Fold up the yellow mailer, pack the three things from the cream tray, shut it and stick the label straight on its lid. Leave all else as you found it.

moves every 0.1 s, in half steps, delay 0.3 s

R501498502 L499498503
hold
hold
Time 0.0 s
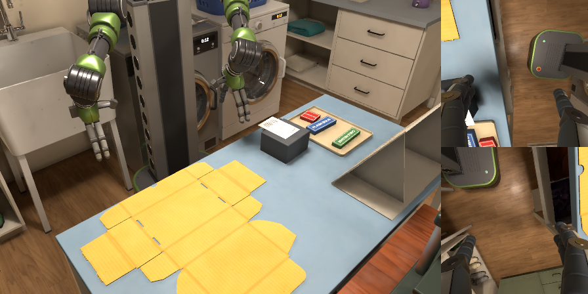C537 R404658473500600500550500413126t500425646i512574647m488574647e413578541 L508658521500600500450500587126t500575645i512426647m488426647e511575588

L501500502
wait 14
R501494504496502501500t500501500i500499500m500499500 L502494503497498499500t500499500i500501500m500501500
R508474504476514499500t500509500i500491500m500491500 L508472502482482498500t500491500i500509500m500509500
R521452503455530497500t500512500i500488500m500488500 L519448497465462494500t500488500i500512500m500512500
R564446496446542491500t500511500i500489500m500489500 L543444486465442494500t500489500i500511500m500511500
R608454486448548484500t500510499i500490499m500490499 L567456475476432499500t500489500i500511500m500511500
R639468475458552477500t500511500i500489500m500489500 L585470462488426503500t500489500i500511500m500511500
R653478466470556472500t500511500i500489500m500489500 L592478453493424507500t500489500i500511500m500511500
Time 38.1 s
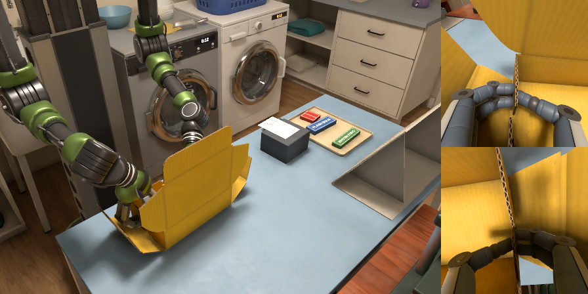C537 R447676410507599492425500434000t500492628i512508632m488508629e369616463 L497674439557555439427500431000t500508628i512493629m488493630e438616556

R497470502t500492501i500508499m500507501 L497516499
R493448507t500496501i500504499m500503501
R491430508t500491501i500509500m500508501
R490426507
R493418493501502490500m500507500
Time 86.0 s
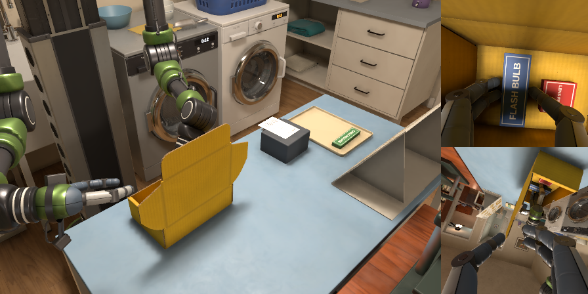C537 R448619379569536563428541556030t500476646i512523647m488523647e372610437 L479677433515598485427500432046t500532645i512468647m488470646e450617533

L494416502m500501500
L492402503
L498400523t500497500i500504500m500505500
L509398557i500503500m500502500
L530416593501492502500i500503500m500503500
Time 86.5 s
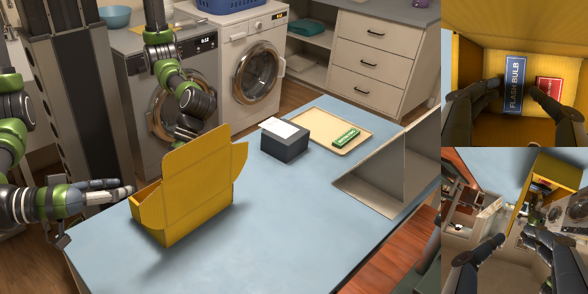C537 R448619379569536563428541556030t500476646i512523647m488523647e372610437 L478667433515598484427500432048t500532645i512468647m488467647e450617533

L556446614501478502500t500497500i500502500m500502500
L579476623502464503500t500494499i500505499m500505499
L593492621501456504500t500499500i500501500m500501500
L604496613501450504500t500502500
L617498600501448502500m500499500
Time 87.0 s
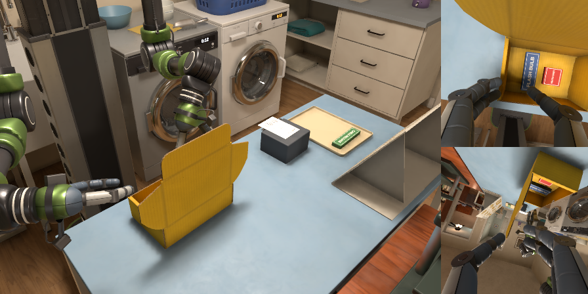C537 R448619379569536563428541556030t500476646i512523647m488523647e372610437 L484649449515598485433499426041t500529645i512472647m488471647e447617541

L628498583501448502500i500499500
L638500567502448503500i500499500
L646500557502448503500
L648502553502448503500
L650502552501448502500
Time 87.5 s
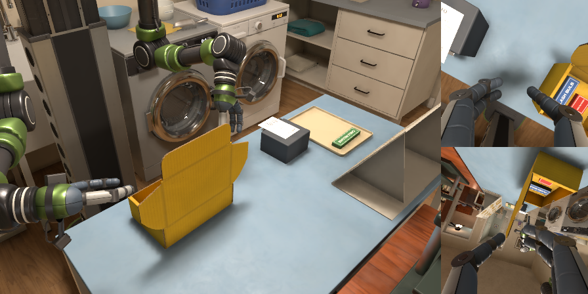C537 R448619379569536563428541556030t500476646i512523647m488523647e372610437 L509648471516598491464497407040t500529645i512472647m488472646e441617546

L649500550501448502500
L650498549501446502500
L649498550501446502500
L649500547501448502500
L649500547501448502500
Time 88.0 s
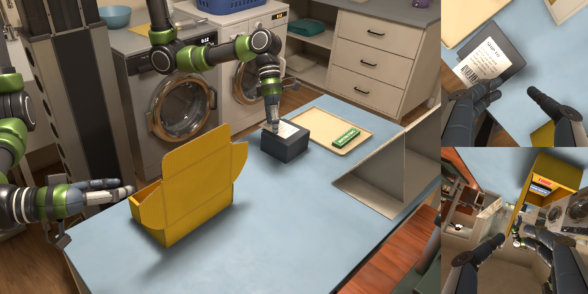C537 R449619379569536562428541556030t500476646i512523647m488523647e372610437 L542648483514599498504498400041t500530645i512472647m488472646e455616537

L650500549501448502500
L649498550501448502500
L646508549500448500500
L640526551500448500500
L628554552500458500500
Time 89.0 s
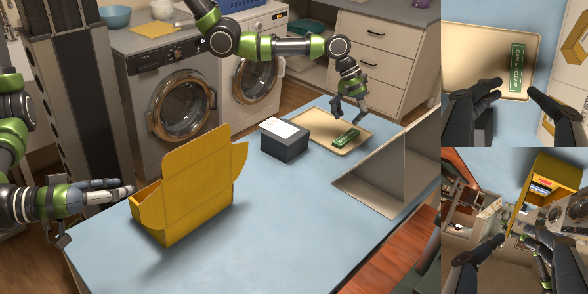C537 R449619379569536562428541556030t500476646i512523647m488523647e372610437 L603659505507600507568501427041t500530645i512472647m488472646e501599530

hold
hold
hold
hold
L496498501
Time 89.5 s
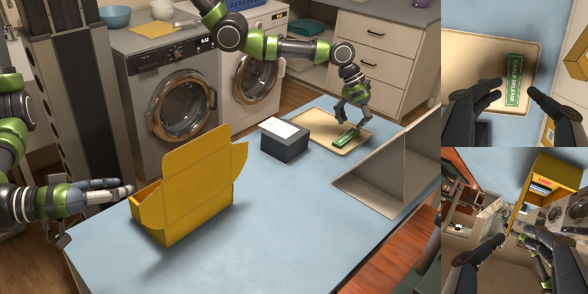C537 R449619379569536563428541556030t500476646i512523647m488523647e372610437 L607664507508599507569500427041t500530645i512472647m488472646e506595531

hold
hold
hold
hold
L497520499t500502500i500498500m500498500
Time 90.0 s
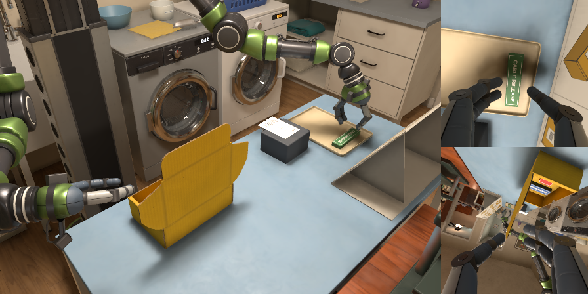C537 R449619379569536563428541556030t500476646i512523647m488523647e372610437 L606664507508599507569500427041t500530645i512472647m488472646e506595531

L499542498
L499560498
L500560500
L498548501
L497532502
L497514502
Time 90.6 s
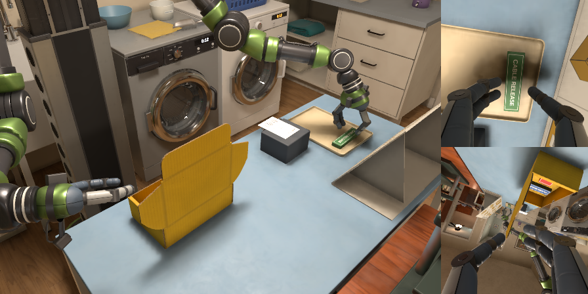C537 R449619379569536563428541556030t500476646i512523647m488523647e372610437 L607670506508599507569500427044t500531645i512470647m488470646e508594531

hold
hold
L496500501t500496500i500504500m500503501
Lt500495500i500505500m500504501
Li500505500
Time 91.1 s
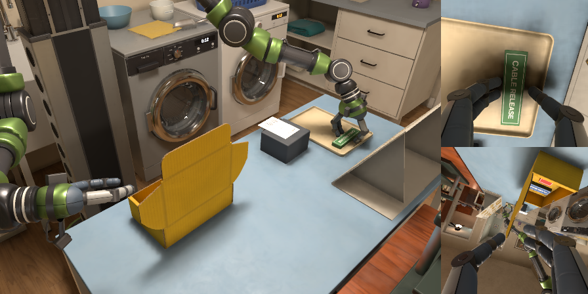C537 R449619379569536562428541556030t500476646i512523647m488523647e372610437 L607677507508599507569500427044t500531645i512470647m488470646e511590530

Lt500496500i500505500m500505500
Lt500496500i500505500m500505500
Lt500496500i500505500m500505500
Lt500501500i500501500m500505500
Lm500505500
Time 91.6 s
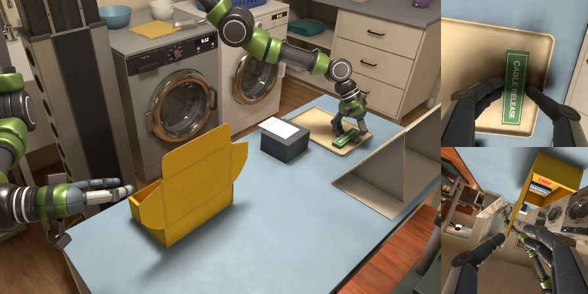C537 R449619379569536563428541556030t500476646i512523647m488523647e372610437 L606677507508599507569500427034t500526645i512476647m488473647e511591530

Lm500505500
Lm500505500
Li500501500m500501500
Lt500496499i500504499m500502499
Lt500492498i500506498m500505498
Lt500491497i500507498m500506498
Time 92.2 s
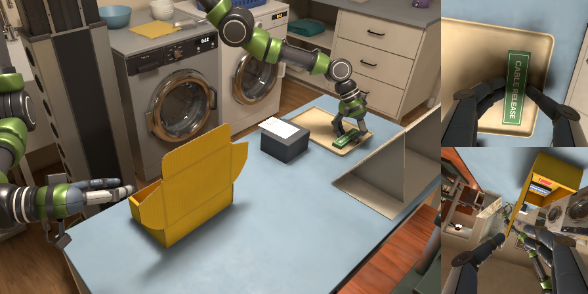C537 R449619379569536563428541556030t500476646i512523647m488523647e372610437 L607677507508599507569500427033t500527645i512477647m488477647e511591530

Lt500492498m500506499
Lm500506499
hold
hold
L497480499
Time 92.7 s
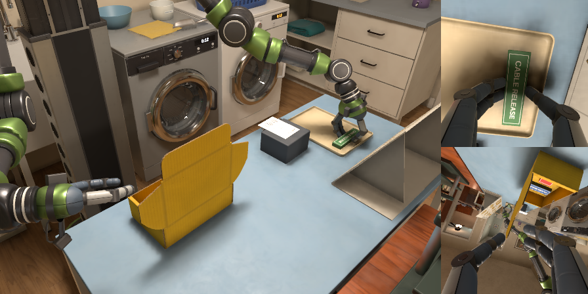C537 R449619379569536563428541556030t500476646i512523647m488523647e372610437 L607677507508599507569500427030t500525645i512478646m488478646e511591530

L497456499
L489410495
L473376489500504500500
L443366480500520500500
L415382470501538497500
L385422461501550497500
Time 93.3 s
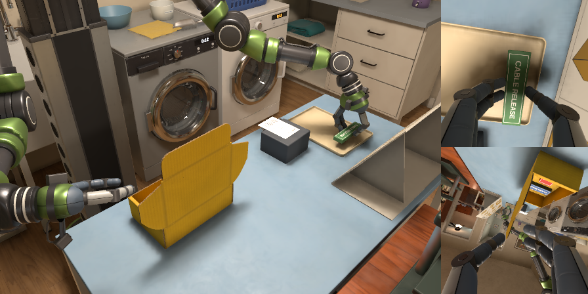C537 R449619379569536563428541556030t500476646i512523647m488523647e372610437 L606668506508599507569500427029t500525645i512478646m488478646e507594530

L364460454501554497500
L351486453501556497500
L348496452501556497500
L347498451499556498500
L347500451499556498500
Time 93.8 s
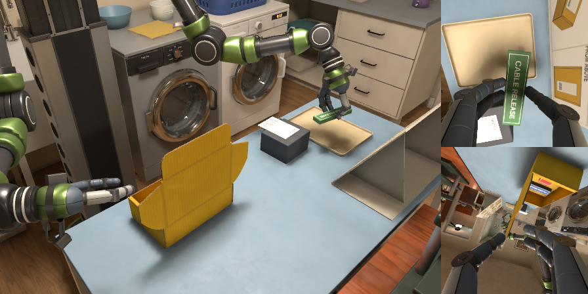C537 R449619379569536563428541556030t500476646i512523647m488523647e372610437 L581648497513599504539499408029t500525645i512478646m488478646e484609532

L347500451499556498500
L347502451499556498500
L347500451499556498500
L347500451499554498500
L347500451499554498500
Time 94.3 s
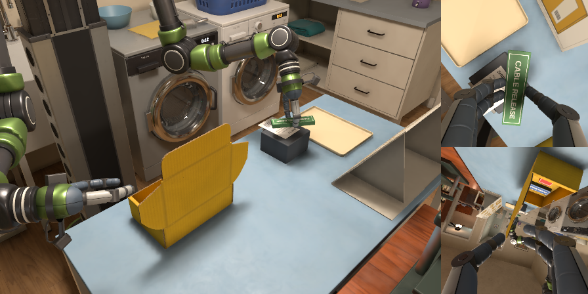C537 R449619379569536563428541556030t500476646i512523647m488523647e372610437 L550648487516599499502498400029t500525645i512478646m488478646e465615535

L349502449499556498500
L351502446499556498500
L356504435499556498500
L366506418499556498500
L378508403499554498500
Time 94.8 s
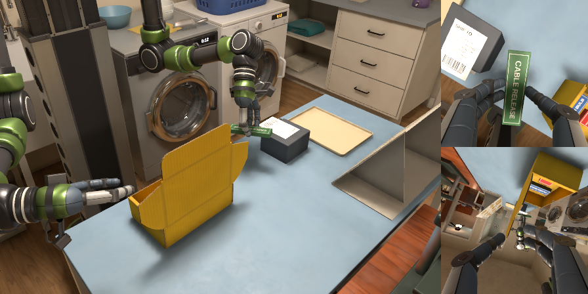C537 R448619379569536563428541556030t500476646i512523647m488523647e372610437 L517648475517598492461499408029t500525645i512478646m488478646e447617541

L393510386499540498500
L404514374497526499500
L419526367
L431534375498506501500
L454528413
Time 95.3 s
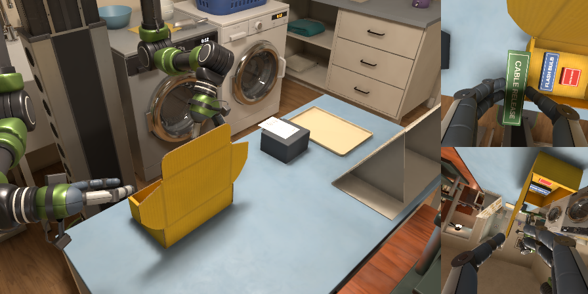C537 R449619379569536563428541556030t500476646i512523647m488523647e372610437 L488650451515598486429501430029t500525645i512478646m488478646e446617542

hold
L494504487
hold
hold
hold
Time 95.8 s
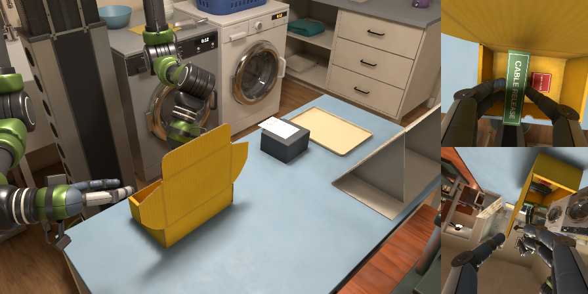C537 R448619379569536563428541556030t500476646i512523647m488523647e372610437 L478655434515598486427501432029t500525645i512478646m488478646e450617533

hold
L501500502
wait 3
L503528505
L506556506
L506578506
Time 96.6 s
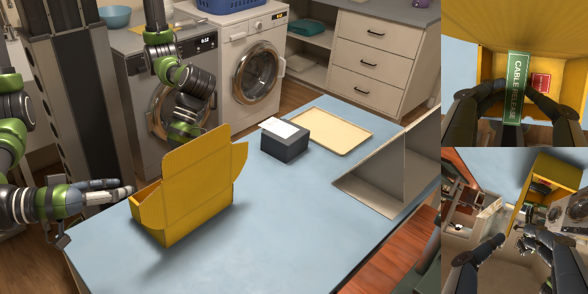C537 R448619379569536563428541556030t500476646i512523647m488523647e372610437 L479655434514598485427500432029t500525645i512478646m488478646e450616533

L506578501
L503562501
L502540499
hold
hold
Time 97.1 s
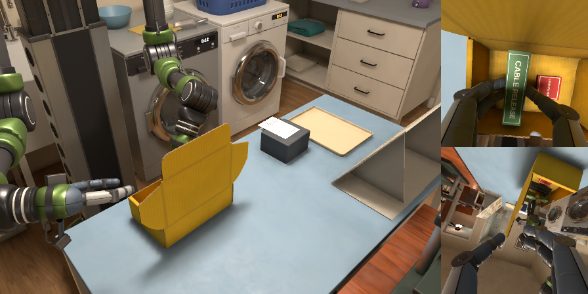C537 R448619379569536563428541556030t500476646i512523647m488523647e372610437 L480669434514598485427500432029t500525645i512478646m488478646e450617534

hold
hold
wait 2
L499498503
hold
hold
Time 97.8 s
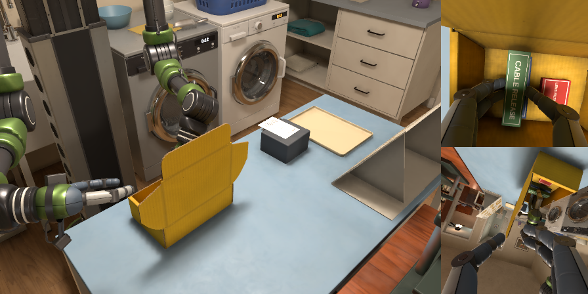C537 R448619379569536563428541556030t500476646i512523647m488523647e372610437 L480672434514598485427500432029t500525645i512478646m488478646e450617533

R511498512 Lt500497499i500503499m500503499
R521498520 Lt500499500i500501500m500501500
R528498527 L499496503t500502500i500498500m500498500
R530498528 L499490503t500503500i500497500m500497500
R530498531 L497470502t500504500i500496500m500496500
R529498529500502500500 L495450503
